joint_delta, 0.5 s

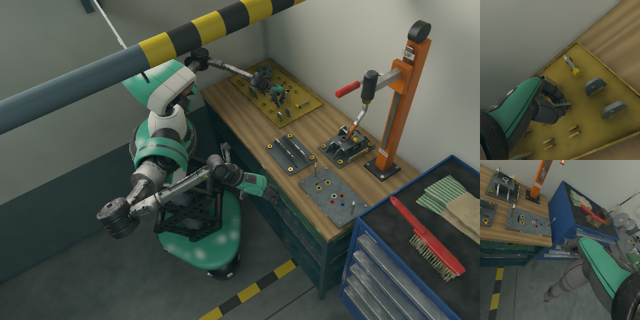R joints 53 113 -21 128 100 -64 30, 420 -355 278, 0 0 -100, 100 0 0, 96, tips 15 -12 123, 21 106 124, 4 106 125, -13 107 122, -28 104 102. L joints 72 80 -74 113 45 -67 75, 521 393 39, 0 0 -100, -86 -52 0, 1, tips 15 -40 124, 23 -56 125, 6 -56 125, -10 -40 63, -21 -39 57. Torso joints 192. Base. Camera 503 -985 1217, -12 64 -76, 99 1 -15

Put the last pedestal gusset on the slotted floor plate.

R500500499499500500499500 L544491549529551412472499t502483493i498510496m500510495r500499495l500499496 B500500500
